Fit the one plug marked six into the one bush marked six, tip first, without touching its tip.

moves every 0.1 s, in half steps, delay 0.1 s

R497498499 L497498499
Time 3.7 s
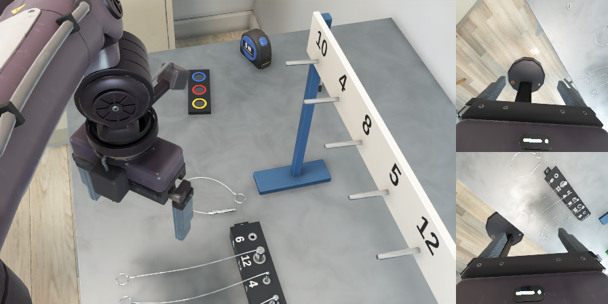C551 R475636337500600500589500455110e467544266 L405628386500600500589500455110e336517380

hold
R500502504501494497500
R504510514507486495500e510514504
R508516523510480493500e516526502
R510520533513472490500e519534505 L497500499
R511526541513466486500e526544504
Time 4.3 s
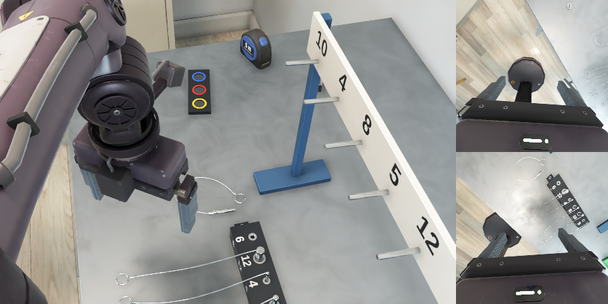C551 R476638340503600504593499463110e469547266 L405628386500600500589500455110e336517380

R515530550516460480500e528552505
R516530558518456477500e528560505
R514528564521454474500e524566505
R514528568519452468500e525576507
R512524569519454464500e521586508
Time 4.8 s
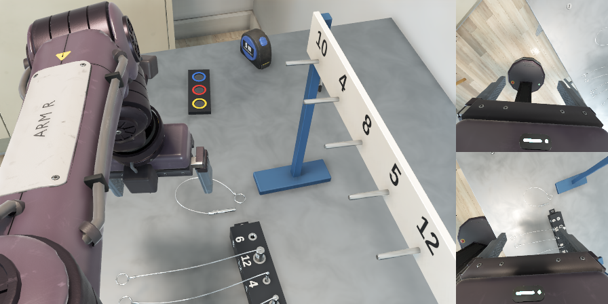C551 R481647355516596523599484500110e476562268 L405628386500600500589500455110e336517380

R511520567518458460500
R510516563514462457500
R510512554509468455500
R511508545504474453500
R510506535499480452500e489600511
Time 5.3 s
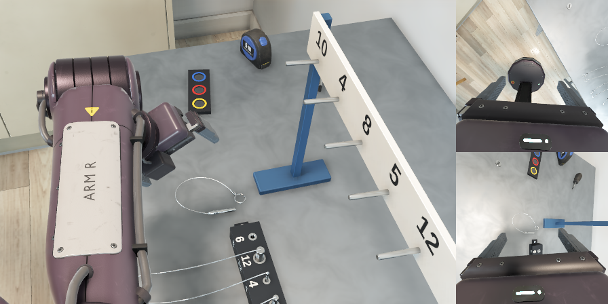C551 R485653373536582545579448532110e479585270 L405628386500600500589500455110e336517380

R508504523494486455500e482596510
R506504508489490459500e475588508
R504502500484496463500e474580511
R501504491480500467500e473574514
R498504486479500472500e470558511
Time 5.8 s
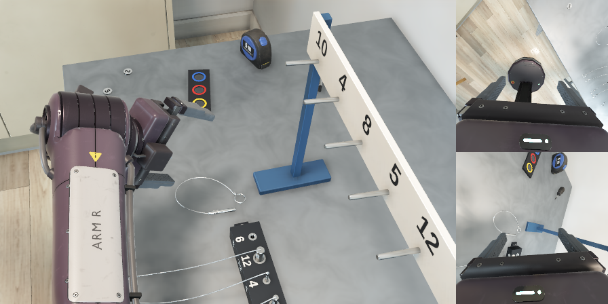C551 R488655378560566545548425546110e474610272 L405628386500600500589500455110e336517380

R497506482479502476500e474548505
R496504480480504483500e475544506
R495502483482504488500e479534507
R494502485485502491500e488522507
R493500490491502493500e494514507
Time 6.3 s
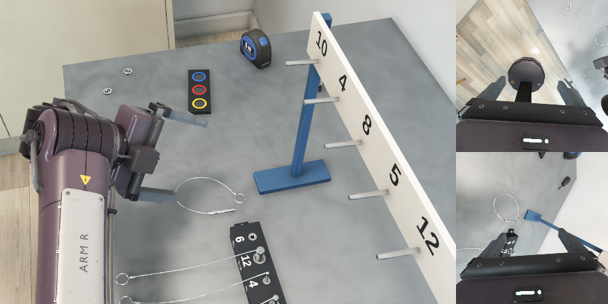C551 R488657374573561531535428560110e467624274 L405628386500600500589500455110e336517380

Re498506505
R499498498499500498500
R499498498
hold
hold
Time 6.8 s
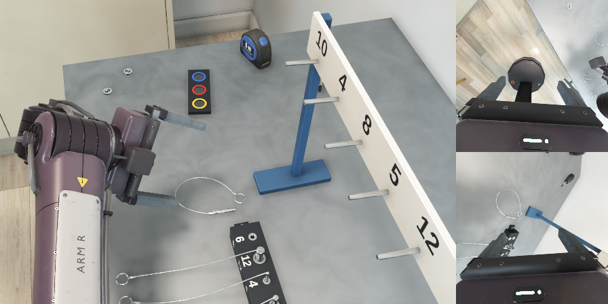C551 R488657372575560528532429563110e466625274 L405628386500600500589500455110e336517380

hold
hold
R495496498
hold
R496496500
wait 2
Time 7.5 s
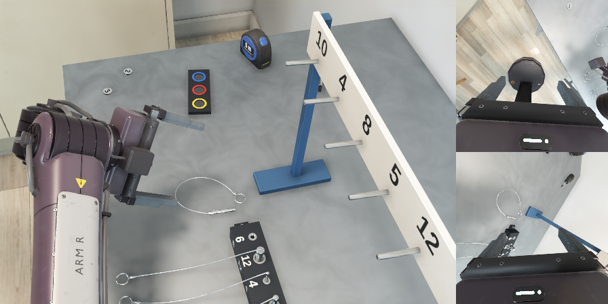C551 R487657372575560528533429563110e466625274 L405628386500600500589500455110e336517380

R505514496484492498460
R510532493467480494460
R512538493451468492460
R514538492435460491500
R515540494431456492460
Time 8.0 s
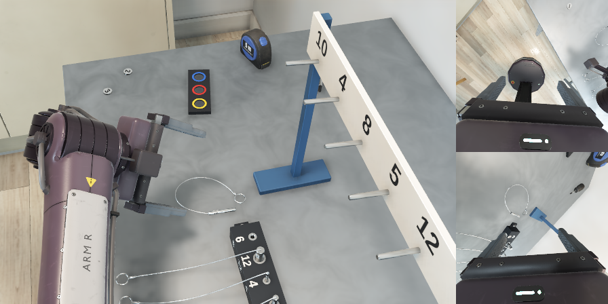C551 R489663371574563525520445581106e465627276 L405628386500600500589500455110e336517380

R513542495434456493460
R510546493446462497460
R508546494461470499460e524480511
R507536495478484499460e530468505
R502526495493496499473
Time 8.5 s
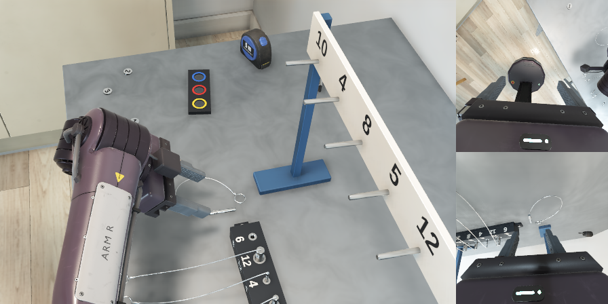C551 R493675370569570514483497598049e464631282 L405628386500600500589500455110e336517380

R498514496500500500500
R497506499
hold
R497498499
hold
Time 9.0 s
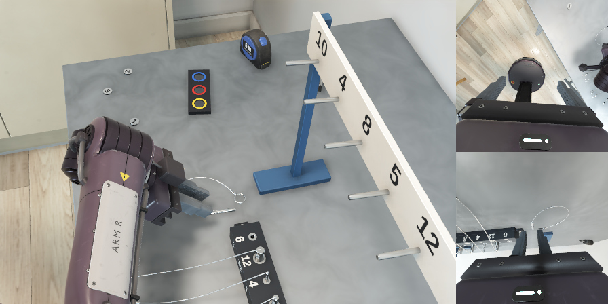C551 R494680370569571514481500598022e469625282 L405628386500600500589500455110e336517380

hold
R503504501
R510512502
R513518505
R513522505
R510518502
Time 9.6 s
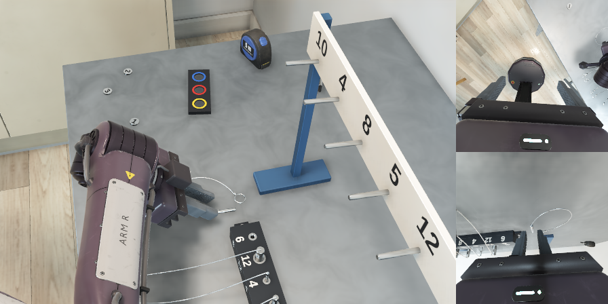C551 R497684370570571513481500598022e472621283 L405628386500600500589500455110e336517380

R504510498
R499504498
R497500499
hold
hold
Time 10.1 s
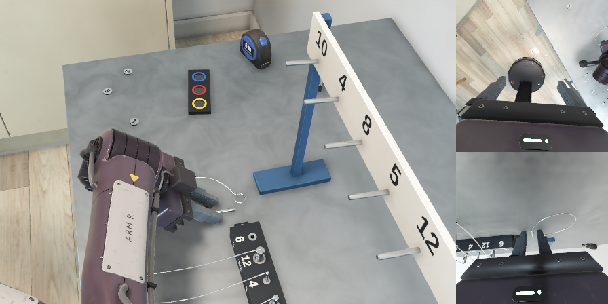C551 R498686371569571513481500598022e474618284 L405628386500600500589500455110e336517380

hold
R497498499500500500478
hold
hold
hold
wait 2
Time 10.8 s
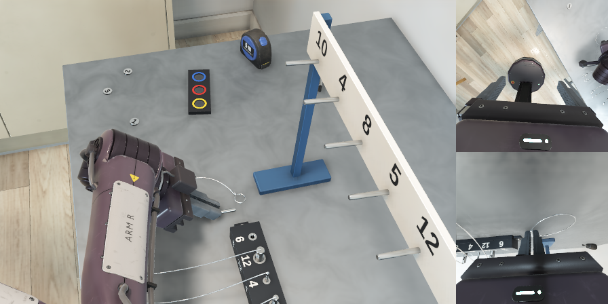C551 R498686371569571513481500598004e474618284 L405628386500600500589500455110e336517380

hold
hold
R497484499
R499470498502502499500
R502452495512512502500
R504442490524524505500
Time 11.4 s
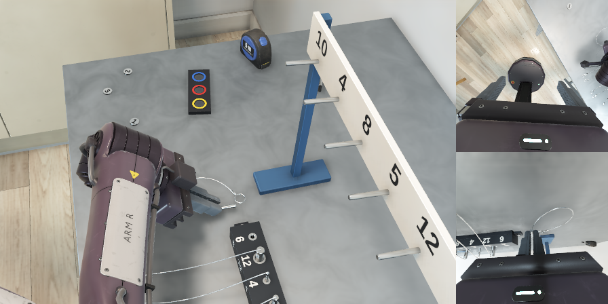C551 R498682370569571514483498598005e473619284 L405628386500600500589500455110e336517380

R509446485541542509500
R510456483554558510500
R511466485561566511500
R511472485563566510500
R509476485563564510500
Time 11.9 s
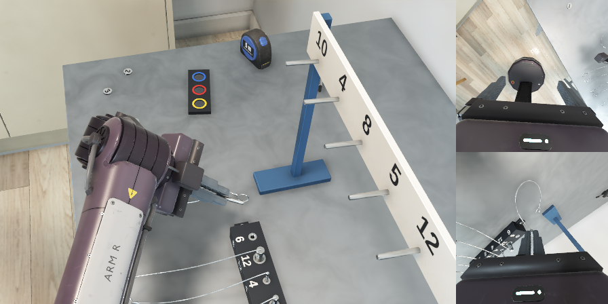C551 R501670367569571513531454583005e461632277 L405628386500600500589500455110e336517380

R510480487564564512500
R510484487564564512500
R507484486563564510500
R507486486563564510500
R509488485564564512500
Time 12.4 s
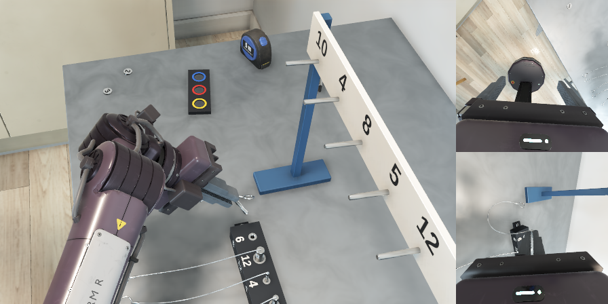C551 R504666363569571514570429511005e455634270 L405628386500600500589500455110e336517380

R509490485564564512500
R509492485562564513500
R509494485562564513500
R509496485563564510500
R509500485563564510500
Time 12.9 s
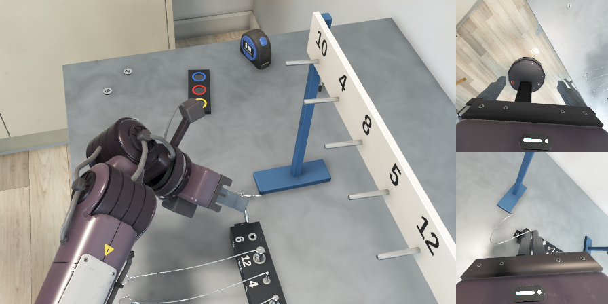C551 R508664359569571514558457431005e448637265 L405628386500600500589500455110e336517380

R511504485561562511500
R510512483548550510500
R509518485533534506500
R504520490518518501500
R500518496504504500500
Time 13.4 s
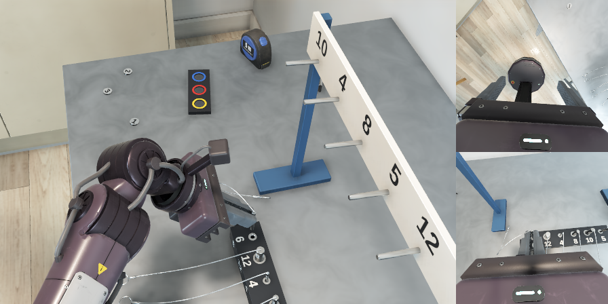C551 R511668355569571514520499402005e445637262 L405628386500600500589500455110e336517380

R498512496
R497506499
hold
hold
R497498499
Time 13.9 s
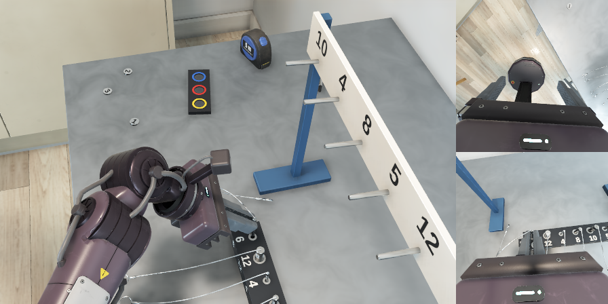C551 R511671355569571514520500402005e445636261 L405628386500600500589500455110e336517380

hold
hold
hold
hold
hold
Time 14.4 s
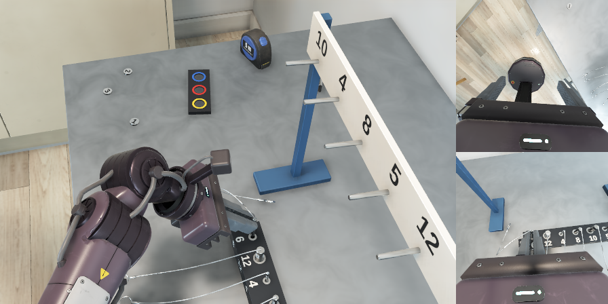C551 R511671355569571514520500402005e445636261 L405628386500600500589500455110e336517380

hold
hold
hold
hold
hold
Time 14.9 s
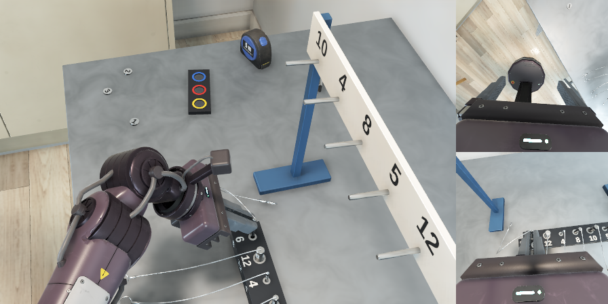C551 R511671355569571514520500402005e445636261 L405628386500600500589500455110e336517380

hold
hold
hold
hold
hold
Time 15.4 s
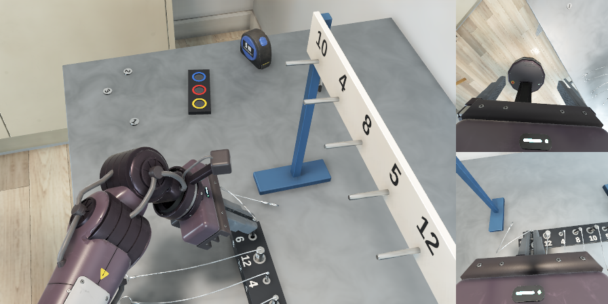C551 R511671355569571514520500402005e445636261 L405628386500600500589500455110e336517380

hold
hold
hold
hold
hold
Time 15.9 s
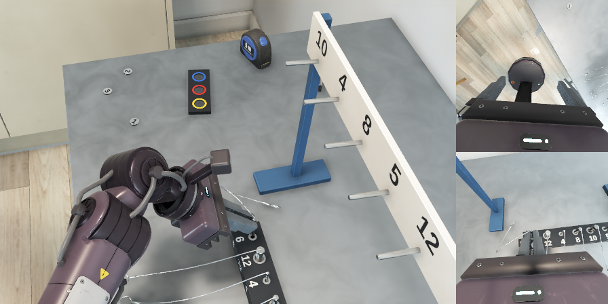C551 R511671355569571514520500402005e445636261 L405628386500600500589500455110e336517380

hold
hold
hold
hold
hold
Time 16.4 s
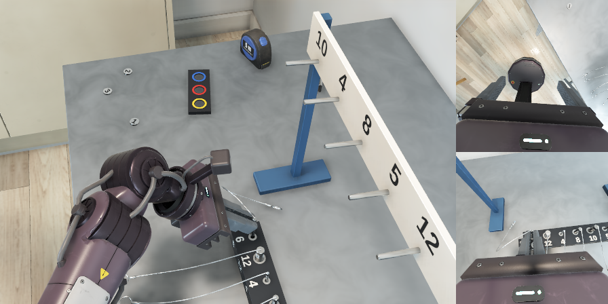C551 R511671355569571514520500402005e445636261 L405628386500600500589500455110e336517380

hold
hold
hold
hold
hold
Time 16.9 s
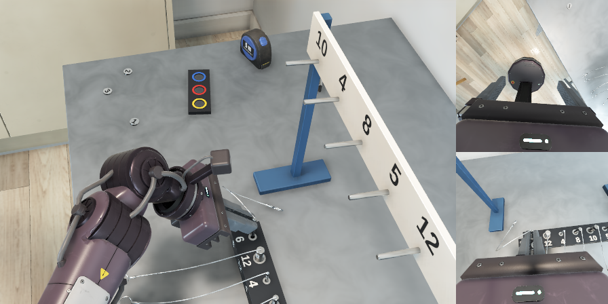C551 R511671355569571514520500402005e445636261 L405628386500600500589500455110e336517380

hold
hold
hold
R497502499502500499500
R498504501501500497500
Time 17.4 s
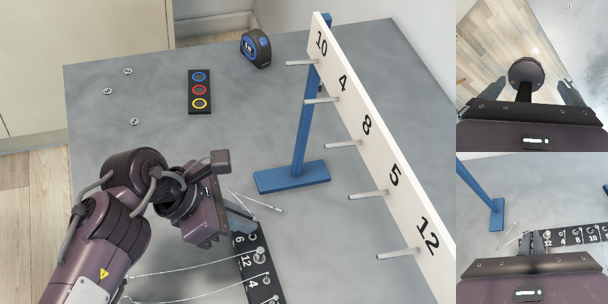C551 R511671355569571514520500402005e445636261 L405628386500600500589500455110e336517380

R498504501501500497500
hold
hold
hold
hold
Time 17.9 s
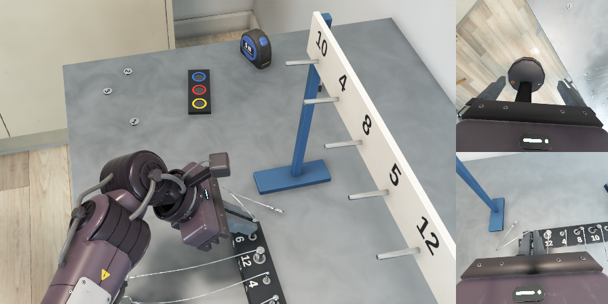C551 R511672355570570515520500402005e447634260 L405628386500600500589500455110e336517380

hold
hold
hold
hold
hold
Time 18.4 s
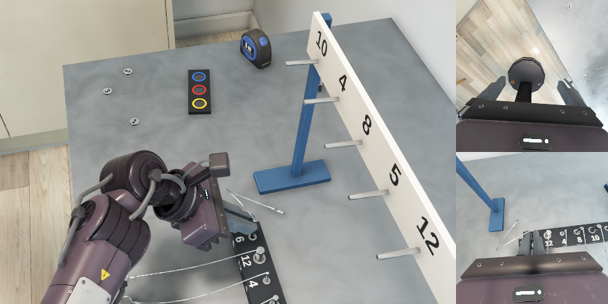C551 R511672355570570515520500402005e447634260 L405628386500600500589500455110e336517380

R497500499
R497502499501500497500
R497502499
R497504499
R497506499e507496501
R497506499e507496501
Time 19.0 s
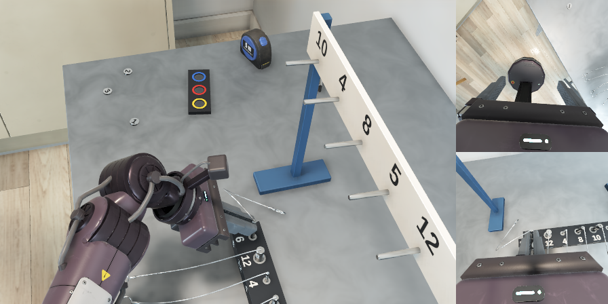C551 R511673355571569515520501402005e449632260 L405628386500600500589500455110e336517380

R497508499e505498502
R497512499
R497514499
R497514499
R497514499
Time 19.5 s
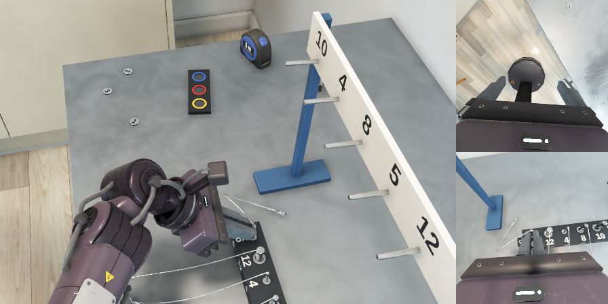C551 R511676355571569515520501402005e451630259 L405628386500600500589500455110e336517380

R498506501
hold
hold
hold
hold
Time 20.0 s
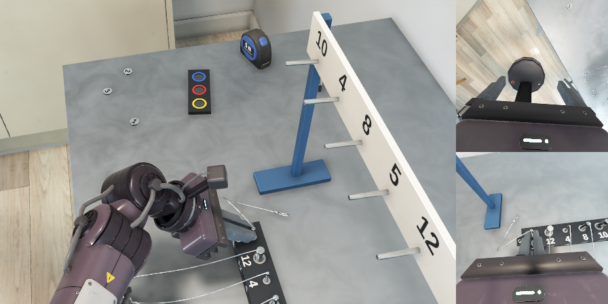C551 R511678355571569515520501402005e452630260 L405628386500600500589500455110e336517380

hold
hold
hold
R497502499500500500517
hold
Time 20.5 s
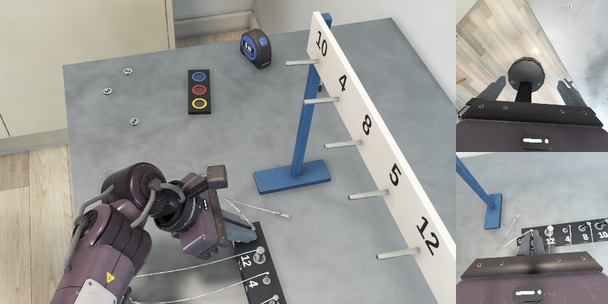C551 R511678355571569515520501402005e452630260 L405628386500600500589500455110e336517380

hold
hold
hold
hold
R496496500
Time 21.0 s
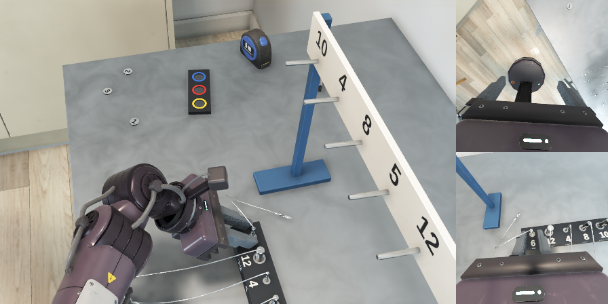C551 R511678355571569515520500402022e452630260 L405628386500600500589500455110e336517380

R488488498
R476476495
R461458490
R447442488
R443434487500500500500
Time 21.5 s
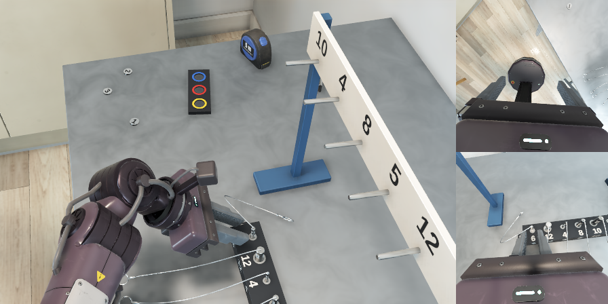C551 R507673354571569515520501402022e452628257 L405628386500600500589500455110e336517380

R443436487
R454444489
R466458493
R481476495
R493490499
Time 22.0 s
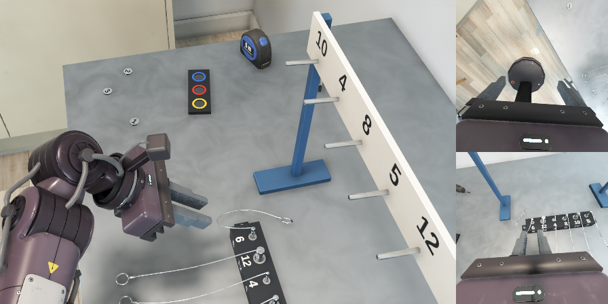C551 R494658351571569515520501402022e452624253 L405628386500600500589500455110e336517380

hold
hold
hold
hold
hold
